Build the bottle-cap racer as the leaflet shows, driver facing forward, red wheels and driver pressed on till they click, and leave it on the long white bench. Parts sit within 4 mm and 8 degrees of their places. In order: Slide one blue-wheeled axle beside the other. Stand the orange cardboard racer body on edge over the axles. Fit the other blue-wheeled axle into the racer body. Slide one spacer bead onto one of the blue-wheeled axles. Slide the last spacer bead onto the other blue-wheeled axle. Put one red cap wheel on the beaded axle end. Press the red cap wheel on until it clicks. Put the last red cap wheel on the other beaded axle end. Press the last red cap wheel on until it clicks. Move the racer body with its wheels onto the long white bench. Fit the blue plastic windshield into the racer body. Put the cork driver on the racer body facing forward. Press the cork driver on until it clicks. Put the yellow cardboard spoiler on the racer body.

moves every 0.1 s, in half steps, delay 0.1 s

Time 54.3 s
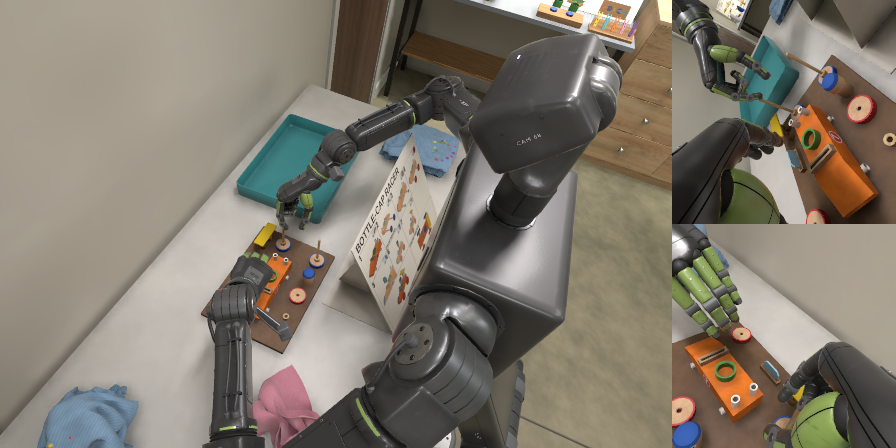C551 R497708413504591460401500490012t515527624i515566625m506543574r490540566l479539559e584647471 L476709369471592526455511412096t515512623i521394624m504394625r487393622l472396602e490667261

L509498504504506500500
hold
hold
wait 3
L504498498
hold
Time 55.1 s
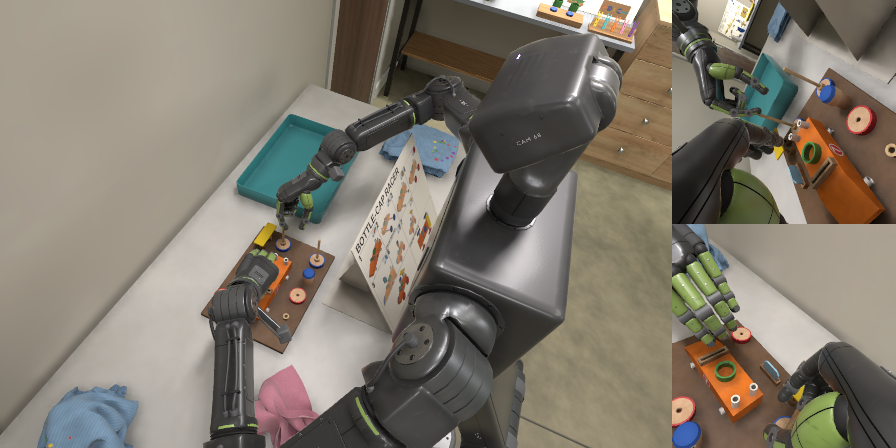C551 R497708413504591460401500490012t515527624i515566625m506543574r490540566l479539559e584647471 L479709371473591531450514414096t515512623i521394624m504394625r487393622l472396602e490668262

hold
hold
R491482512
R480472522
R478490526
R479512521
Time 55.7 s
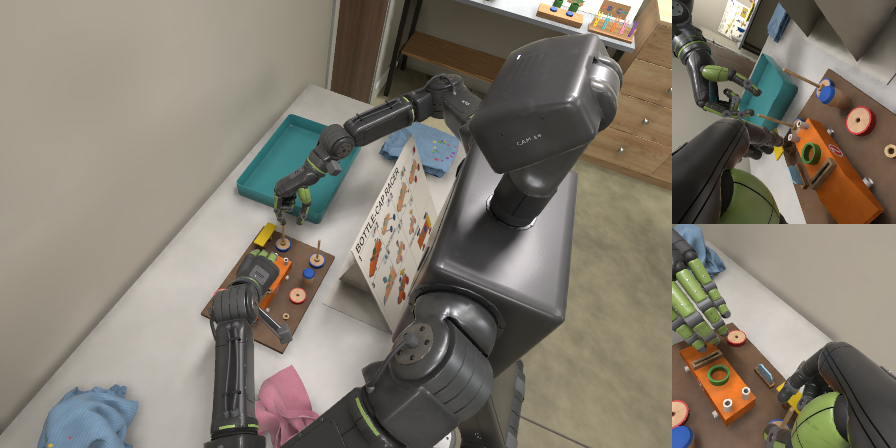C551 R494705415504591460401500490012t515527624i515566625m506543574r490540566l479539559e583646471 L479709370473591531450514414096t515512623i521394624m504394625r487393622l472396602e490668262

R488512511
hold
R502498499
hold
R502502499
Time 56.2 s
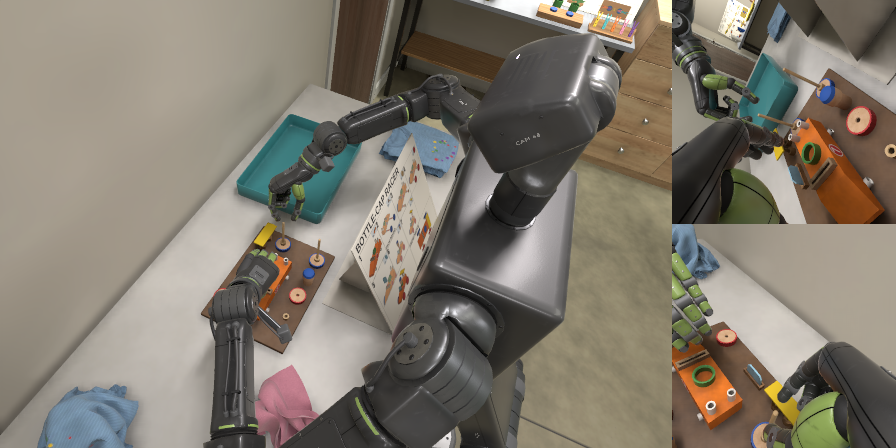C551 R491707419504591460401500490012t515527624i515566625m506543574r490540566l479539559e582647471 L479709370473591531450514414096t515512623i521394624m504394625r487393622l472396602e490668262

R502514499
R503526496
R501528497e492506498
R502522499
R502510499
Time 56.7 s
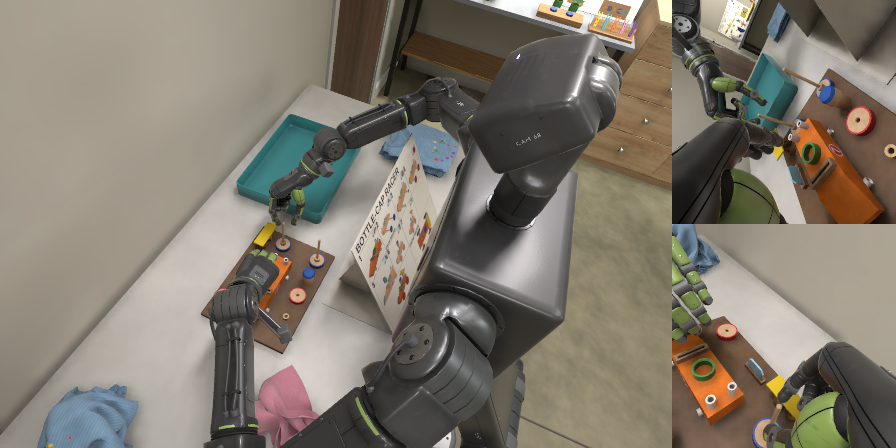C551 R491712418504591460401500490012t515527624i515566625m506543574r490540566l479539559e581648470 L479709370473591531450514414096t515512623i521394624m504394625r487393622l472396602e490668262

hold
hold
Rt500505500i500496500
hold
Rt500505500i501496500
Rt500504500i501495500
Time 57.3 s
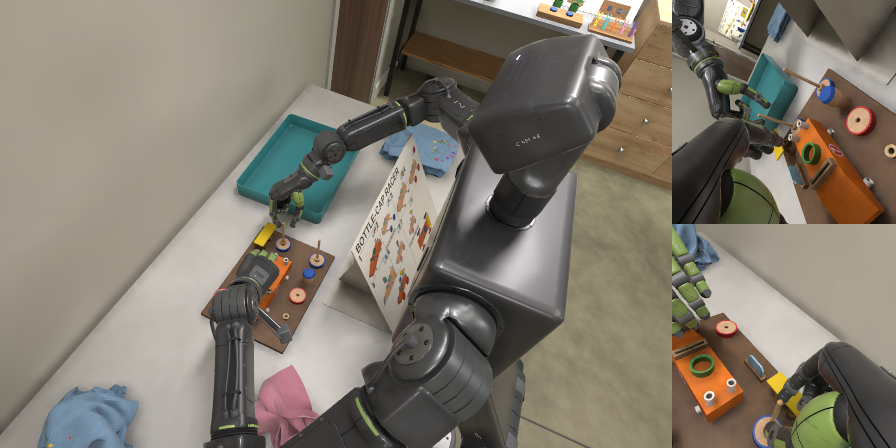C551 R492714419504591460401500490008t515530624i515563625m506543574r490540566l479539559e580648470 L479709370473591531450514414096t515512623i521394624m504394625r487393622l472396602e490668262

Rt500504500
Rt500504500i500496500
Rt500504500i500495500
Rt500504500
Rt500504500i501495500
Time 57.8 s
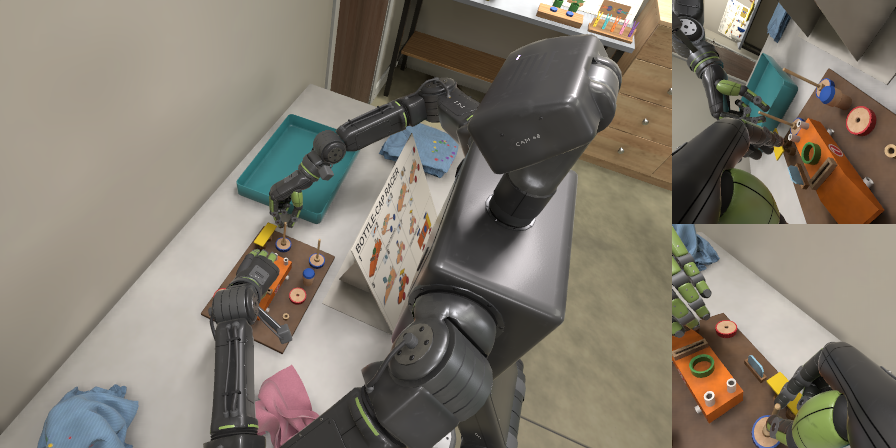C551 R492714419504591460401500490000t515537624i516556626m506543574r490540566l479539559e580648470 L479709370473591531450514414096t515512623i521394624m504394625r487393622l472396602e490668262

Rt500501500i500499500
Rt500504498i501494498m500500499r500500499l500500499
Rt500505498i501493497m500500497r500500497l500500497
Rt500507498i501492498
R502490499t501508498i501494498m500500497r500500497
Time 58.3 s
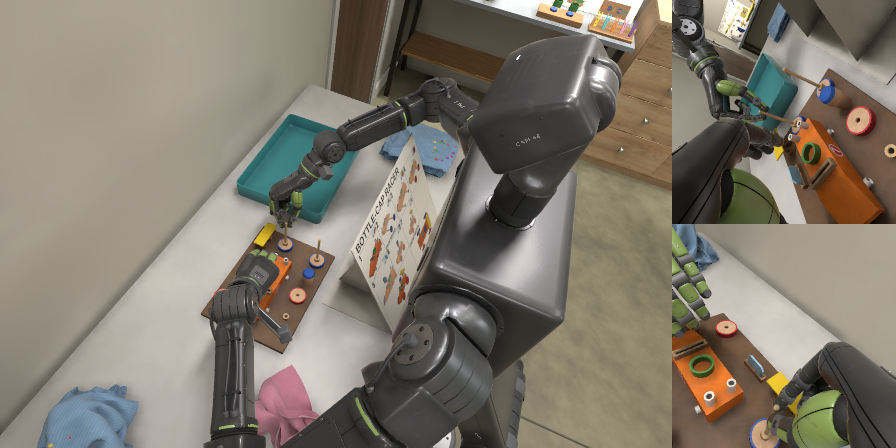C551 R491714419504591460401500490000t515538624i516554625m506543573r490540565l479539558e580648470 L479709370473591531450514414096t515512623i521394624m504394625r487393622l472396602e490668262

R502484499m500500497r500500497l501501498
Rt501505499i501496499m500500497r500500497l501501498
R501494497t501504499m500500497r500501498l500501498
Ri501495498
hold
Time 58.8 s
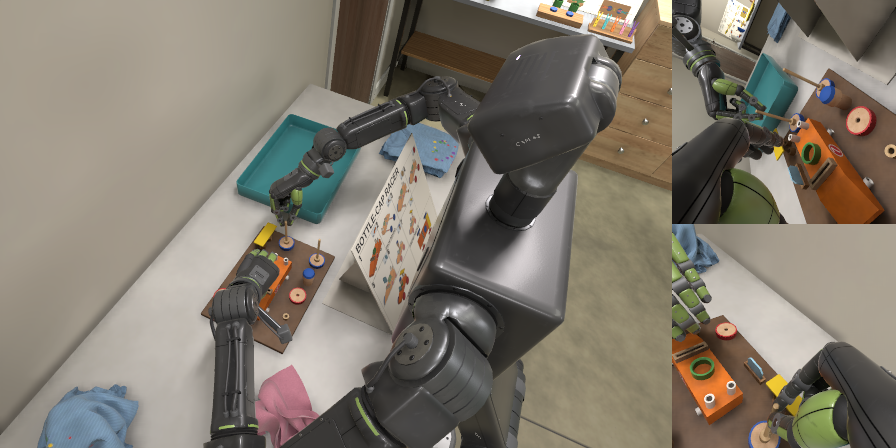C551 R491712419504591460400500490000t515539624i517555626m506543568r490541560l479540554e581648470 L479709370473591531450514414096t515512623i521394624m504394625r487393622l472396602e490668262

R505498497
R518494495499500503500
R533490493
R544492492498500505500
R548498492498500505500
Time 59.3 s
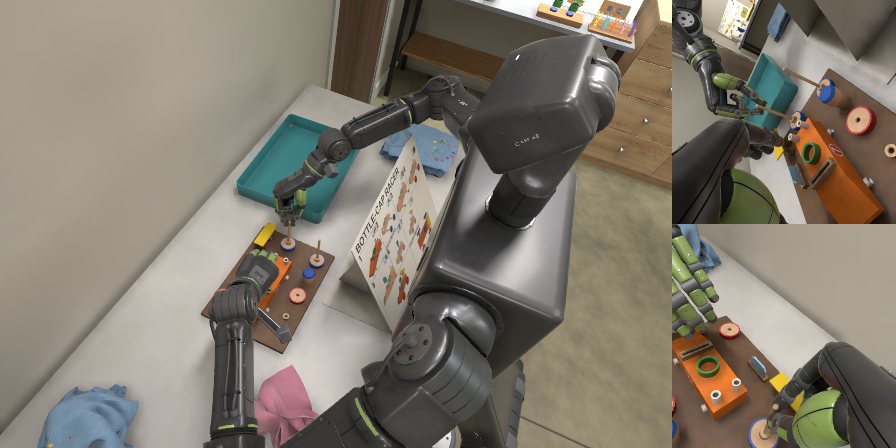C551 R495711418503591459401499490000t515538624i517554625m506544567r490541560l479540554e584647471 L479709370473591531450514414096t515512623i521394624m504394625r487393622l472396602e490668262

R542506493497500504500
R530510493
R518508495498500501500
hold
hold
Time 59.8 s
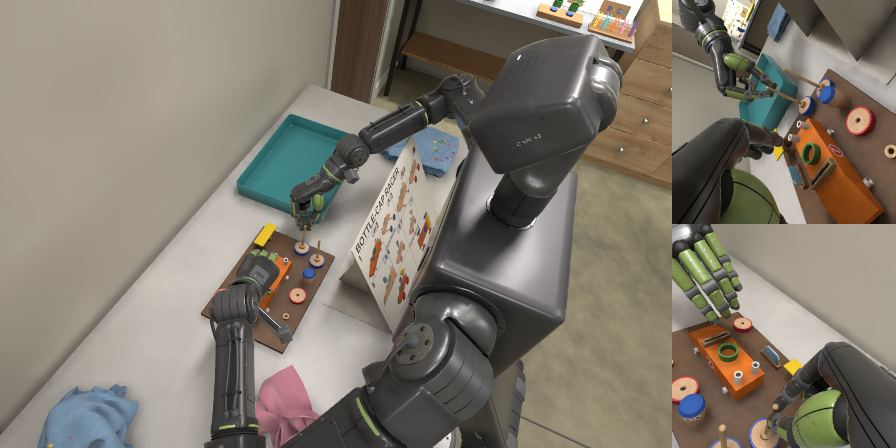C551 R504712416500591458401495490000t515538624i517554625m506544567r490541560l479540554e592645471 L479709370473591531450514414096t515512623i521394624m504394625r487393622l472396602e490668262

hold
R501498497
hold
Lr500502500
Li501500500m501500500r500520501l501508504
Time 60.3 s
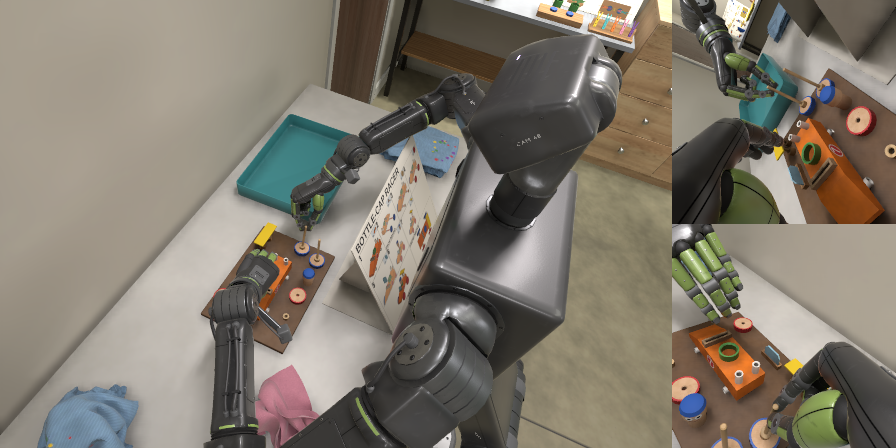C551 R504712416500591458401495490000t515538624i517554625m506544567r490541560l479540554e592645471 L479709371473591531450514414096t515512623i521394624m504394625r487393622l472396602e490668262

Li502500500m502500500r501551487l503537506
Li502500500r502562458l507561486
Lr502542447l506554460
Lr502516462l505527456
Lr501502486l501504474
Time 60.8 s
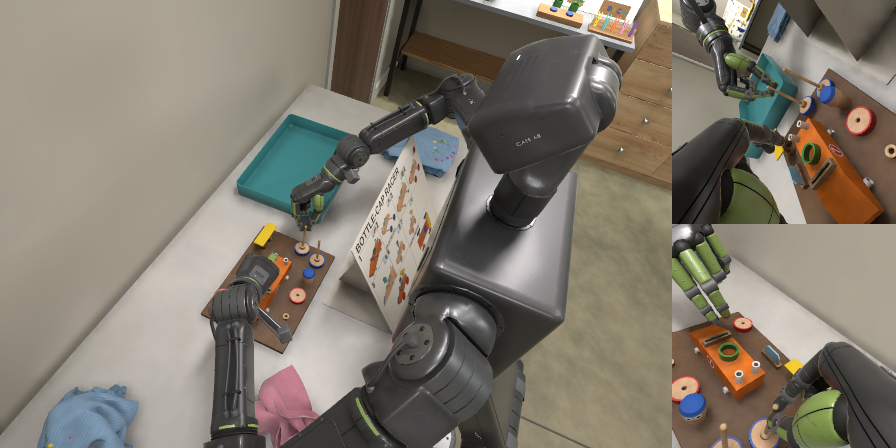C551 R504712416500591458401495490000t515538624i517554625m506544567r490541560l479540554e592645471 L479709370473591531450514414096t515512623i523394624m506394625r489459584l478457590e490668262

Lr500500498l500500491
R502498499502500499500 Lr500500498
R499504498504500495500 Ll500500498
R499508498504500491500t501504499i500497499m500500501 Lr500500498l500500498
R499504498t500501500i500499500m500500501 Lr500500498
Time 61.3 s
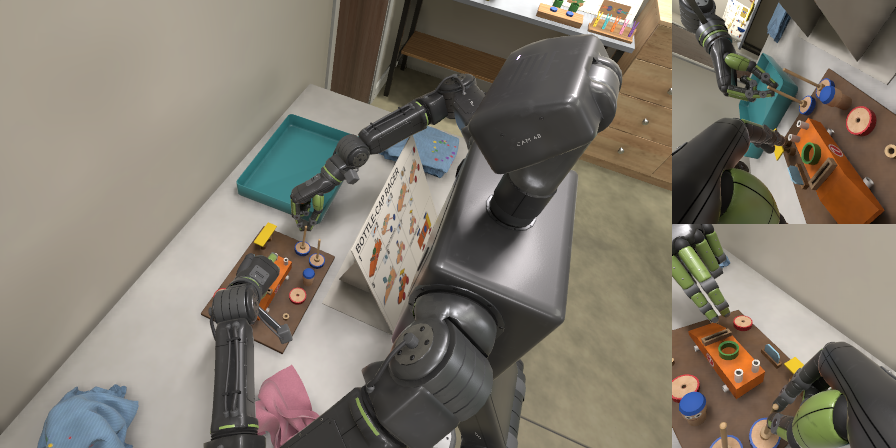C551 R504713416502591459401497490000t515538624i517554625m506544567r490541560l479540554e591646471 L479709370473591531450514414096t515512623i523394624m506394625r490461568l479462563e490668262

Rt500499500i500501500m500500499 Ll500500498
Rt500497500i500503500m500500499 Lr500499499
Rt500495500i500505500 Ll500499499
Rt500489500i499511500m500500502r500500502l500500502
Rt500491500i499509500m500500505r500499503l500498503
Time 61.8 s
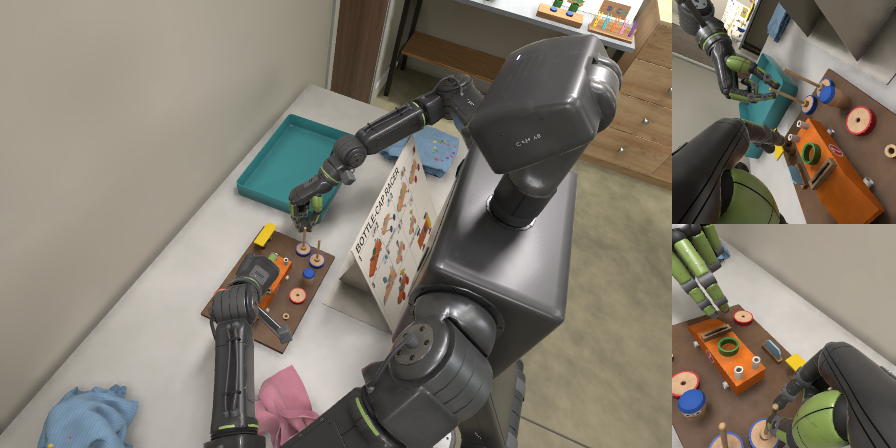C551 R504714416504591460400500490000t515536625i516557625m506544567r490541560l479540554e590646471 L479709370473591531450514414096t515512623i523394624m506394625r490460566l478461560e490668262

Rm500500505
Rt500499500m500500504r500499503l501499503
hold
R502494499m500500502 L503496501498500501500t500495501i501508501m500506500
R502474499r500501501l500500501 L508486514493498504500t500488501i501515501m500512500
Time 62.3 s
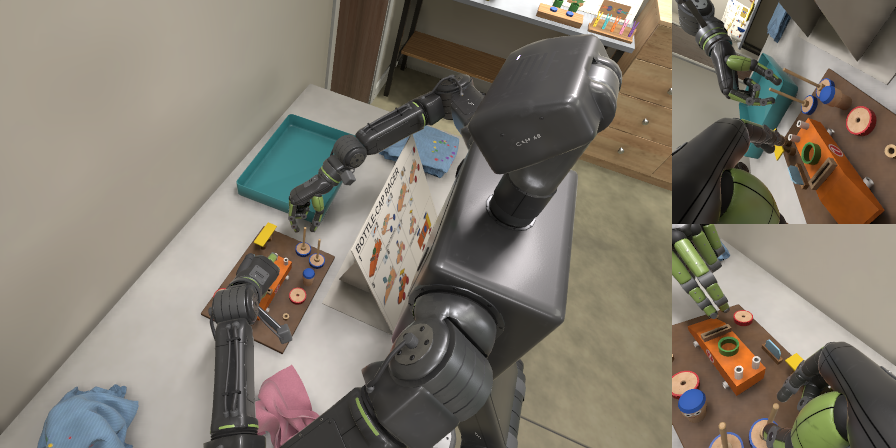C551 R504714416504591460400500490012t515527625i516566626m506543573r491540565l479539559e590646471 L479709370473591530450514414096t515512623i523395624m506394625r490460566l478461560e490668262

R504454500500498500500 L515476531487496505500t500488501i500514501m500512500
R513452507500486500500 L524480551480494509500t500487500i500511500m500512500
R524460514502472499500 L532492567475492512500t500494500i500504500m500510500
R531472519500466500500 L534506575473490513500t500494500i500504500m500505500
R535484522500464500500 L534520575473490513500t500497500i500500499m501500500
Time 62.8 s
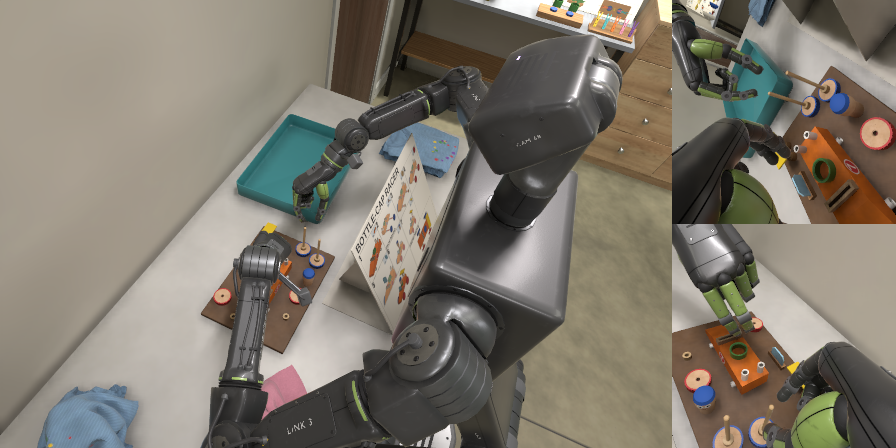C551 R508703419511592461404500474012t515528625i516566626m506543574r491540566l479539559e594640473 L485707385464593510455492411068t515495624i524413626m506413625r490460566l478461560e484672286

R535492522500462500500 L530536563477492513500t500488500i500505500m500503500r500500498l501500499
R534496520500462500500 L525548550481494511500t500498500i500501500m500502500r500500499
R532502517500464500500 L515548528488496507500t500490499i500506500m500507499r500500499
R526504513500468500500 L509538511495498503500t500504500i500499500m500501500r500500501
R515500506500482500500 L503522501m500499500
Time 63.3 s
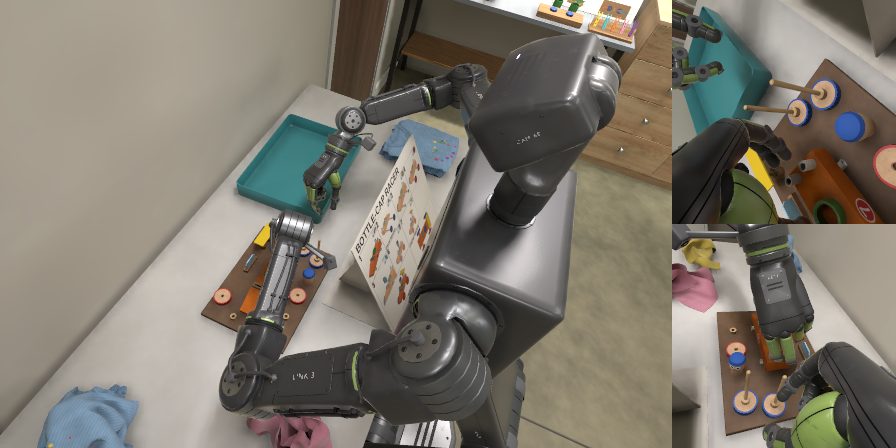C551 R517703425523592467417500444012t515528625i516566626m506543574r491540566l479539559e595640473 L490718396456590493461474411054t515486624i524418625m506417625r490460565l479461559e488676305

R506498499500494500500 Ll500500501
hold
hold
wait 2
R500500496
hold
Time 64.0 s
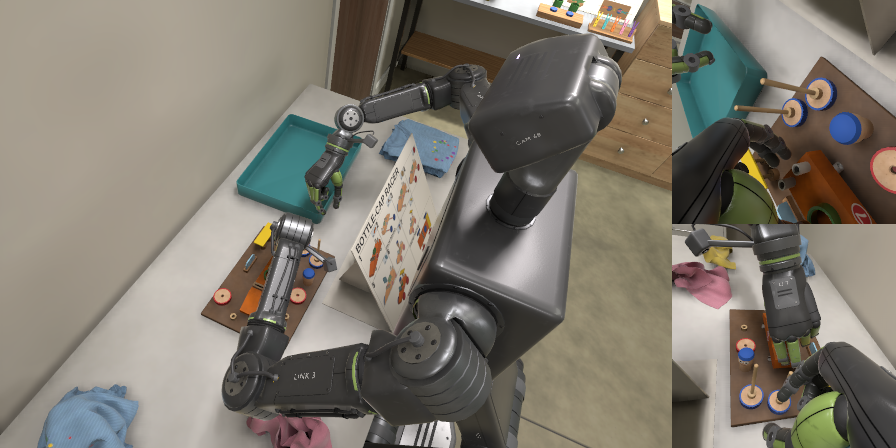C551 R518704426524591467419500441012t515528625i516566626m506543574r491540566l479539559e595640473 L490719396456590494461475411062t515492624i524415625m506415625r490460566l479461560e488676305

hold
hold
L500518496
L499534494
L499534494500502500500
L500524496
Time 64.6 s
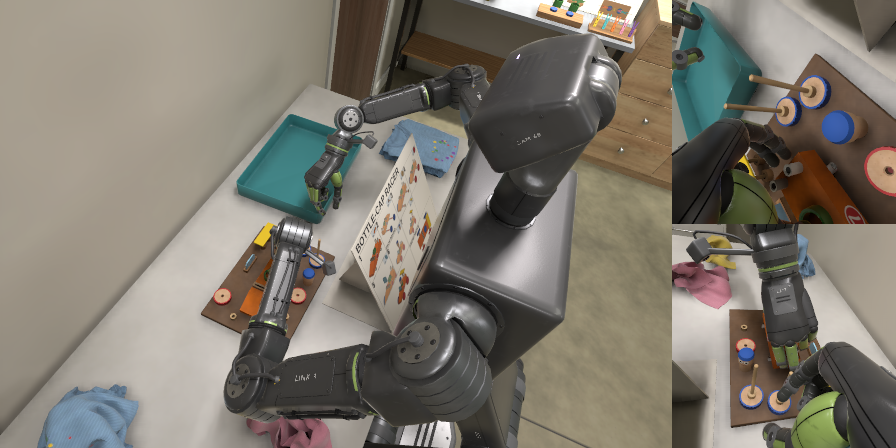C551 R518704425524591467419500441012t515528625i516566626m506543574r491540566l479539559e595640473 L490723396456590493461475411062t515492624i524415625m506415625r490460566l479461560e489678304

L501514497
hold
hold
R499498498 L501500497t501494500i500505500m500505500
hold
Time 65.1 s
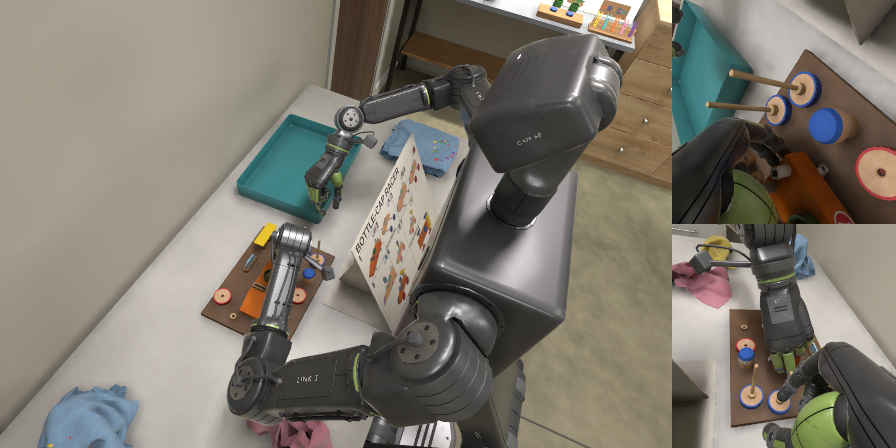C551 R518704425524591467419500441012t515528625i516566626m506543574r491540566l479539559e595640473 L490727395456590494460474412063t514493624i524415625m506415625r490460566l479461560e490679303

Li500505500m500505500
Li500501500m500505500
Lm500505500
Lm501500500
Lt501496500i500502500m500501500l500500499
Lt501491500i500504500m500503499r500500497l500500498
L501498497l501500497
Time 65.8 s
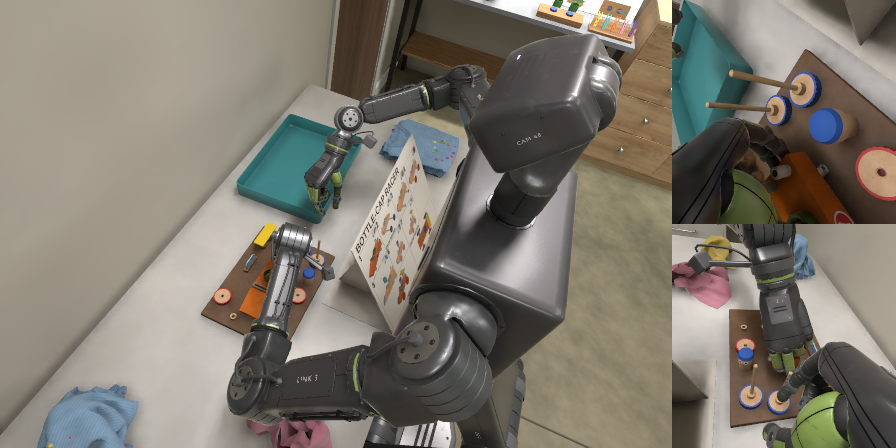C551 R518704425524591467419500441012t515528625i516566626m506543574r491540566l479539559e595640473 L490727395456590494460474412057t514492624i524419625m506421625r490460566l479461560e490679304

L501492497m500504499r500500497
L499484498t502492500i499504500r500500497l501500497
L499474498t501493500i499505500m500505500r500500497
L501470497r500500497l500500498
L501478497i500505499r500500497l500500498
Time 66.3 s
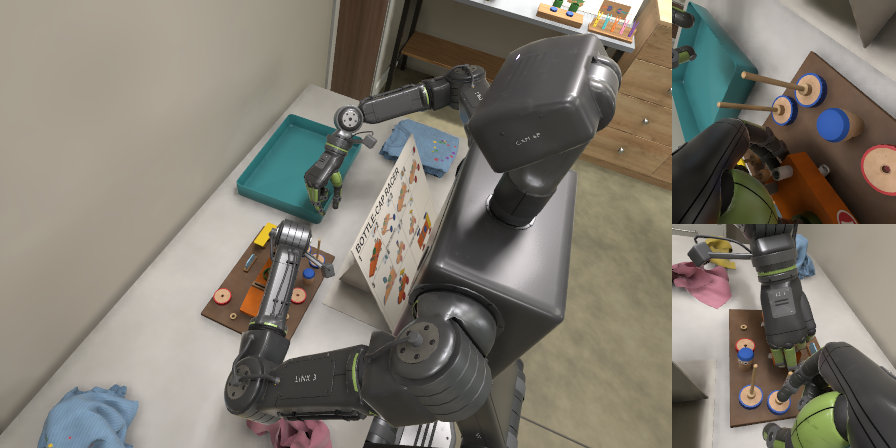C551 R518704425524591467419500441012t515528625i516566626m506543574r491540566l479539559e595640473 L490722395456590494460475412051t515488625i523421626m506423625r490460561l479461555e489677304

Lt500492499r500499498
hold
L502498499t499492499m500503499r499499499l500499499
L501494497500498500500
L499480494504494495500
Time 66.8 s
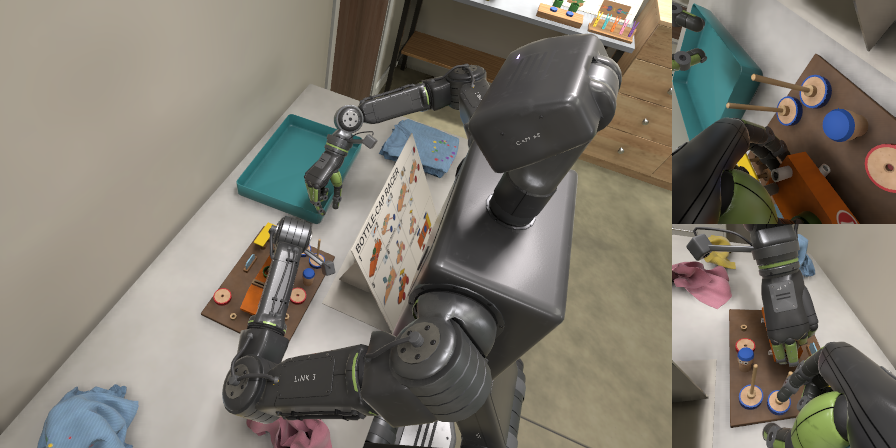C551 R518704426524591467419500441012t515528625i516566626m506543574r491540566l479539559e595640473 L490721395456590494461475412051t514488624i524422625m506424625r490459558l479460553e488677304

R501496493 L495464491510488492500r500499499l500499499
R496492472 L492462486514480488500
R490488448e477504499 L490468482518476483500
R484494429e462508498 L488474482520474482500
R481504419 L488476482520474482500
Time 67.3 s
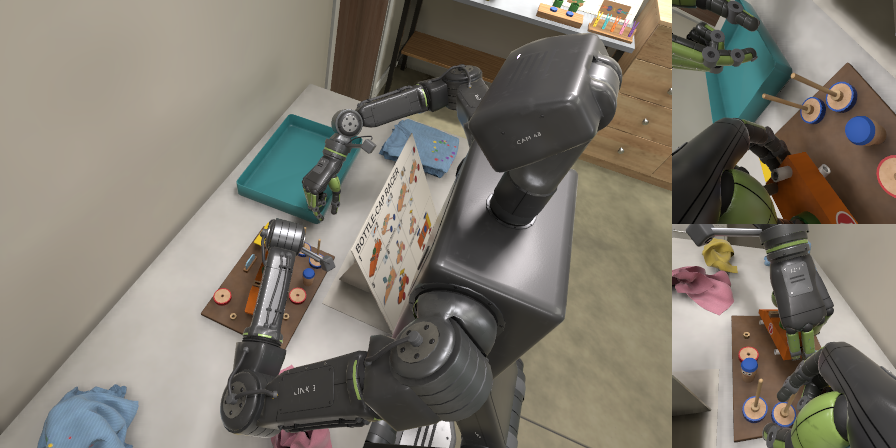C551 R516703416524591467419500441012t515528625i516566626m506543574r491540566l479539559e590641473 L488713392469595499476491403051t513488624i524422625m506423625r490458558l478459552e489678296

R485518435 L488480482520474482500
R491524459 L488482482520474482500
R498518480500502500500 L487484480520474482500
L488484479521474484500
L488486479521474484500
